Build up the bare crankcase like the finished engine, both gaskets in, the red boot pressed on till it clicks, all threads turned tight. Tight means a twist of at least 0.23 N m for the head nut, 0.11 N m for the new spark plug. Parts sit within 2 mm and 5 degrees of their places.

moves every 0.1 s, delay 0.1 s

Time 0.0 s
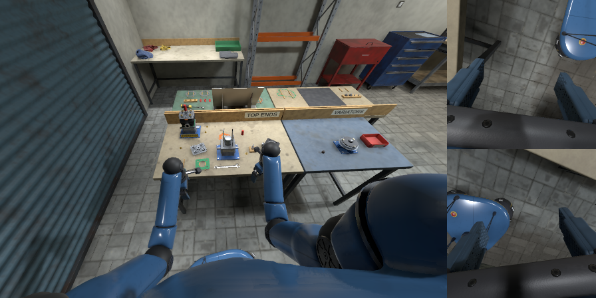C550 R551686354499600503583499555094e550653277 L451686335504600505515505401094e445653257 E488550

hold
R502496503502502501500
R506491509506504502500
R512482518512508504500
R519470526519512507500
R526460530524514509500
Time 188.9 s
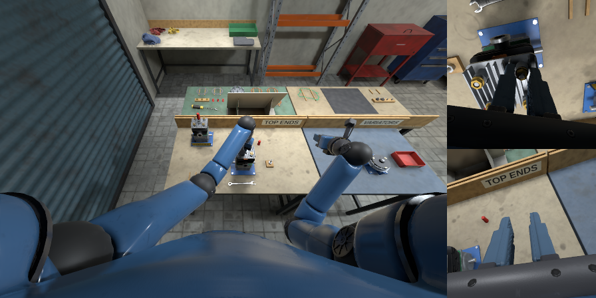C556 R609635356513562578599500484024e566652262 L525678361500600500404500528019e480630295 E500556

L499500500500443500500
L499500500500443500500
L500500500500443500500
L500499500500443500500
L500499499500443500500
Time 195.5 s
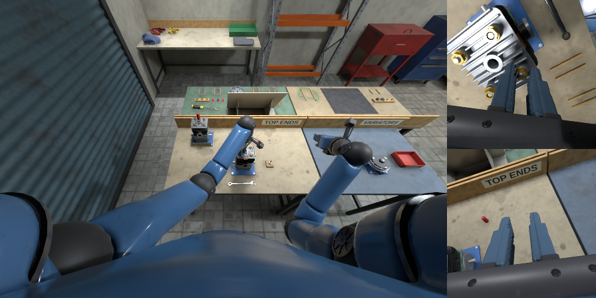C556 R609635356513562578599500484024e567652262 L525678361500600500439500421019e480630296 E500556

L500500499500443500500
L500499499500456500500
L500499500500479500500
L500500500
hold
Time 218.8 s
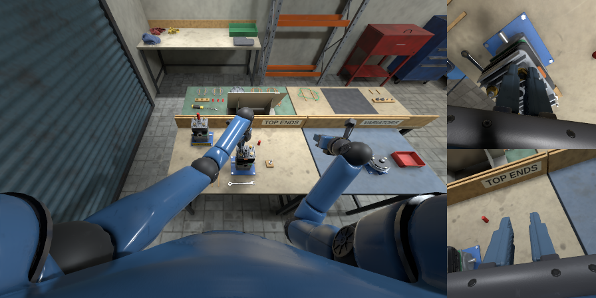C556 R609635356513562578599500484024e567652262 L525678374500600500579500561012e483619306 E500556

L500500500500557500500
L500500500500553500500
L500500500500533500500
L500500500500511500500
hold
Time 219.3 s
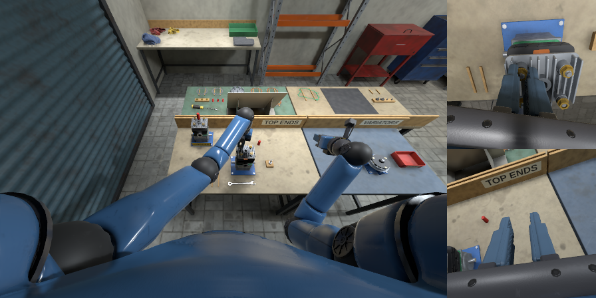C556 R609635356513562578599500484024e567652262 L525678374500600500596500473012e483619306 E500556

hold
L500500500500500500510
L500500500500500500507
hold
hold
L500500499500487500500
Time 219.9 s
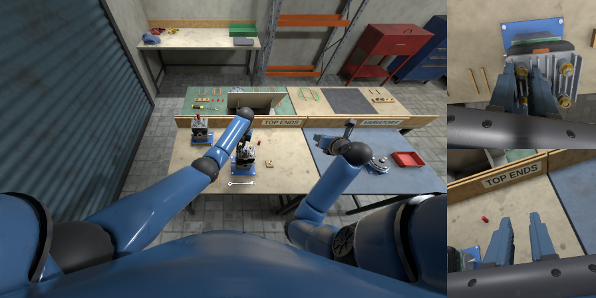C556 R609635356513562578599500484024e567652262 L525678374500600500596500472019e483619306 E500556

L500500499500464500500
L500500500500448500500
L500499500500443500500
L500499500500443500500
L500500500500443500500
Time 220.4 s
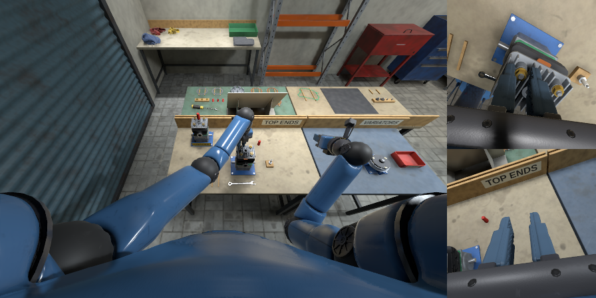C556 R609635356513562578599500484024e567652262 L525678374500600500592500539019e483619306 E500556

L500500500500443500500
L499499499500443500500
L499499499500443500500
L500500500500443500500
L500500500500443500500
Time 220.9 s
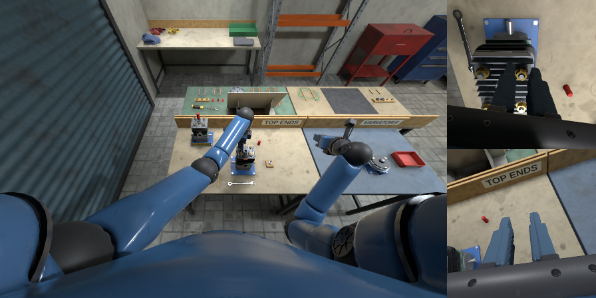C556 R609635356513562578599500484024e566652262 L525678374500600500508500600019e483619306 E500556

L500500500500443500500
L500500500500443500500
L500499500500443500500
L500499499500443500500
L500500499500443500500
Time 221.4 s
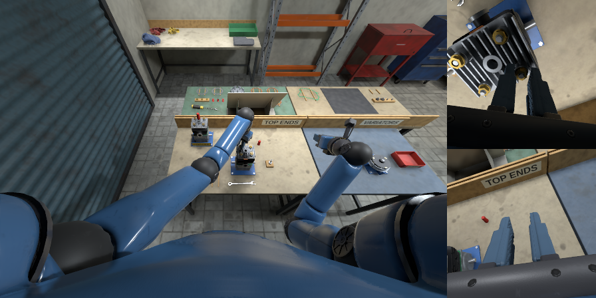C556 R609635356513562578599500484024e566652262 L525678374500600500415500553019e483619306 E500556

L500500500500443500500
L500500500500443500500
L500500500500443499500
L500500500500443499500
L499499500500443500500
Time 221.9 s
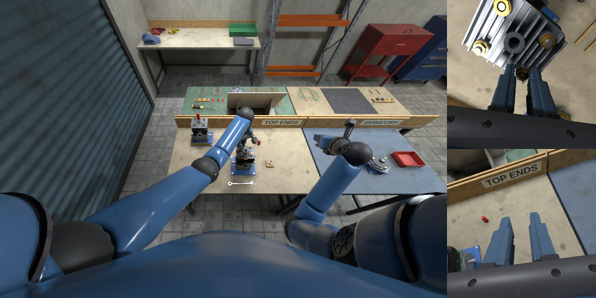C556 R609635356513562578599500484024e566652262 L525678374500600500414500449019e483619306 E500556

L499499499500443500500
L500500499500443500500
L500500500500443500500
L500499500500456500490
L500500500500479500500
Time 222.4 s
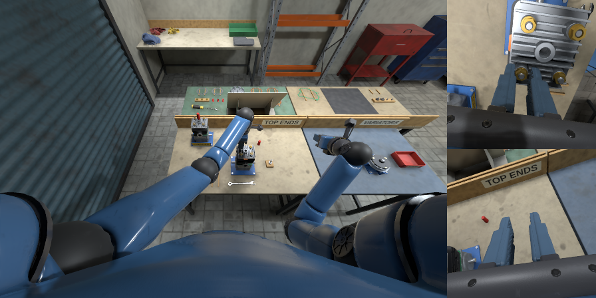C556 R609635356513562578599500484024e567652262 L525678374500600500505500400019e483619306 E500556

L500500500
hold
hold
hold
hold
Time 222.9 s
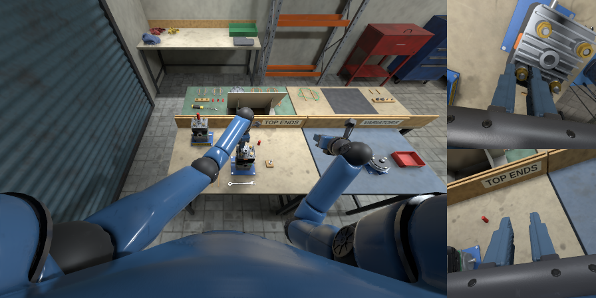C556 R609635356513562578599500484024e567652262 L525678374500600500523500403018e483619306 E500556

hold
L500500500500513500500
L500500500500536500497
L500500500500551500497
L500500500500556500497
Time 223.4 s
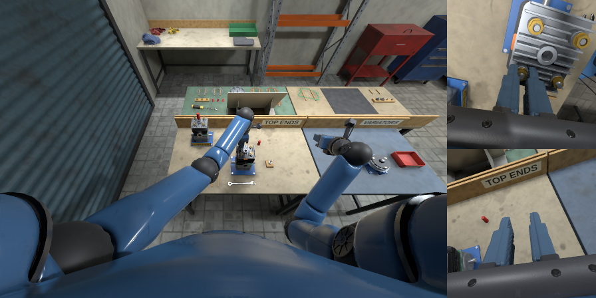C556 R609635356513562578599500484024e567652262 L525678374500600500507500400012e483619306 E500556

L500500500500557500505
L500500500500557500500
L500500500500557500500
L500500500500557500500
L500500500500557500500
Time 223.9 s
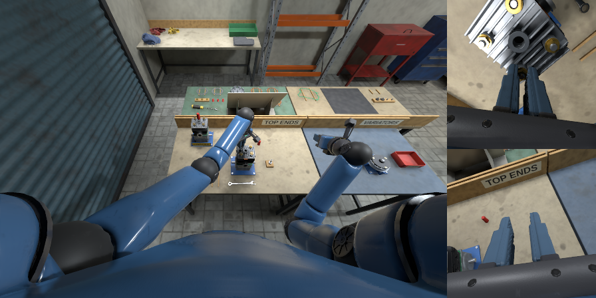C556 R609635356513562578599500484024e567652262 L525678374500600500411500455012e483619306 E500556

L500500500500557500500
L500500500500557500500
L500500500500557500500
L500500500500558500500
L500500500500557500500
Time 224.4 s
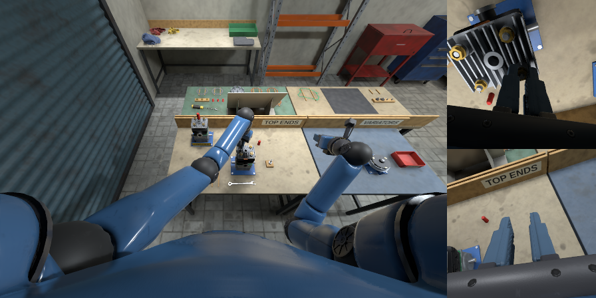C556 R609635356513562578599500484024e567652262 L525678374500600500419500559012e483619306 E500556

L500500500500557500500
L500500500501557500500
L500500500501557500500
L500500500500557500500
L500500500500557500500
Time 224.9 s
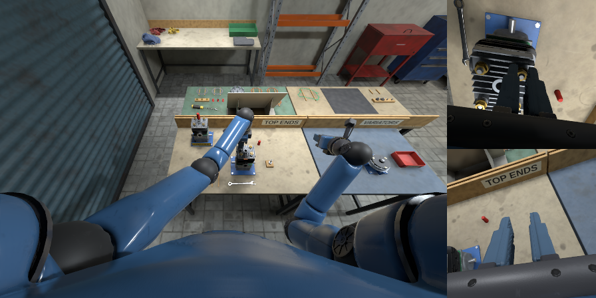C556 R609635356513562578599500484024e567652262 L525678374500600500515500599012e483619305 E500556

L500500500500557500500
L500500500500557500500
L500500500500557500500
L500500500500557500500
L500500500500557500500
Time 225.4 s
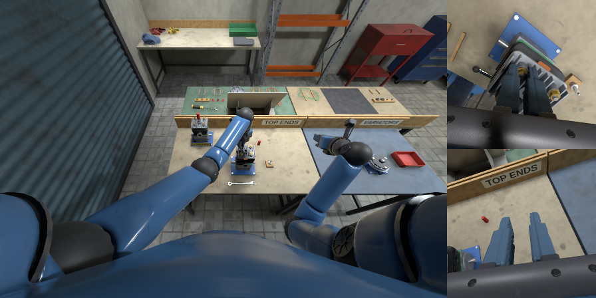C556 R609635356513562578599500484024e567652262 L525678374500600500594500533012e483619306 E500556

L500500500501544500510
L500500500501521500507
hold
hold
hold
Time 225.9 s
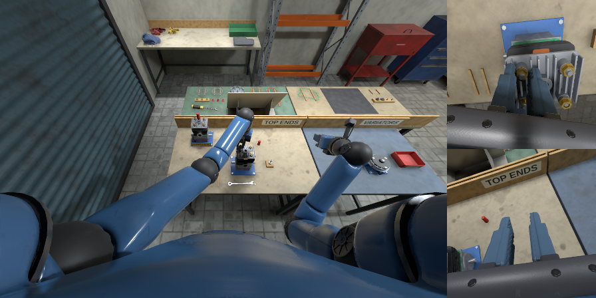C556 R609635356513562578599500484024e567652262 L525678374500600501596500471020e483619306 E500556

hold
L500499500500488500500
L500499500500465500500
L500500499500450500500
L500500499500446500500
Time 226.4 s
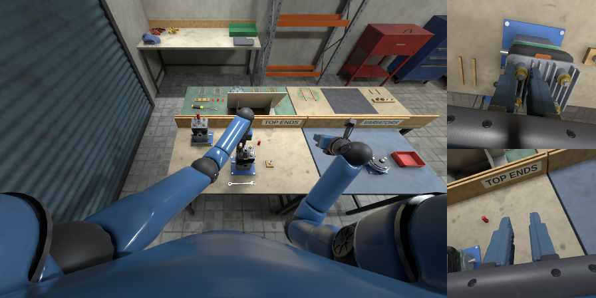C556 R609635356513562578599500484024e567652262 L525678374500600501600500506019e483619306 E500556

L500500500500446500500
L500500500500445499500
L500500500500445499500
L499500500500445500500
L500499500500445500500
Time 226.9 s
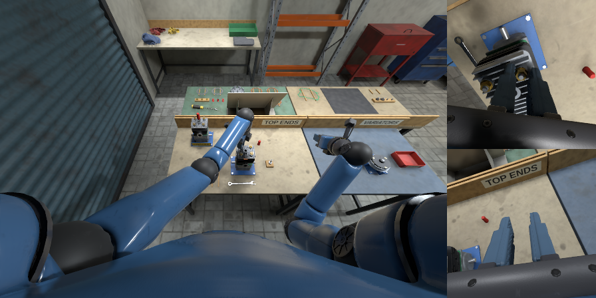C556 R609635356513562578599500484024e566652262 L525678374500600501545499589019e483619306 E500556

L500499499500446500500
L500499499500446500500
L500500500500445500500
L500500500500445499500
L500500500500445499500
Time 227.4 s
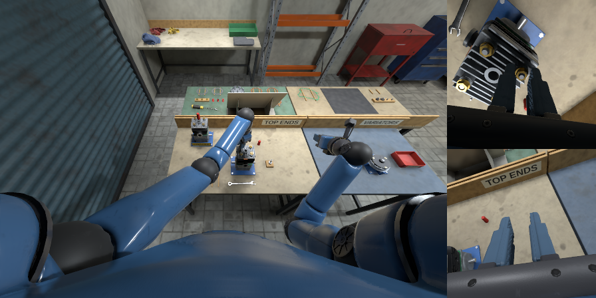C556 R609635356513562578599500484024e566652262 L525678374500600501445499584019e483619306 E500556

L499500500500445500500
L500499500500446500500
L500499499500446500500
L500500499500445500500
L500500500500445499500
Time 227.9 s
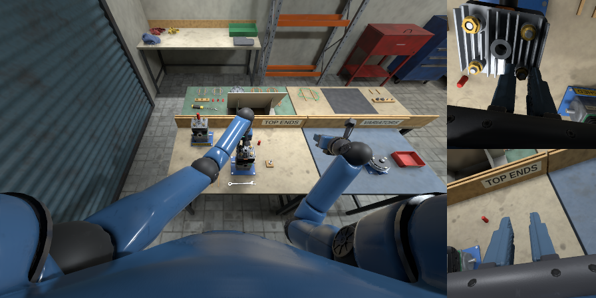C556 R609635356513562578599500484024e567652262 L525678374500600501400500505019e483619306 E500556

L500500500500445499500
L499500500500458500500
L500499500500480500500
L500499500
hold
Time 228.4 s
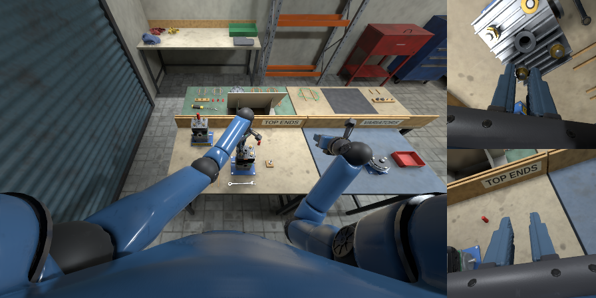C556 R609635356513562578599500484024e567652262 L525678374500600500428500431019e483619306 E500556

hold
L500500499500500500481
hold
hold
hold
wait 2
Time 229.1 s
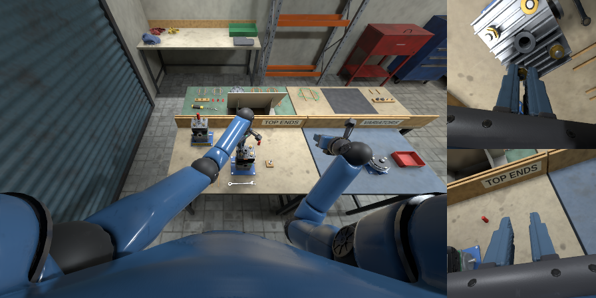C556 R609635356513562578599500484024e567652262 L525678374500600500428500431012e483619306 E500556

L500499500500513500500
L500499500500537500500
L500499500500553500500
L500500500500557500500
L500500500500557500500
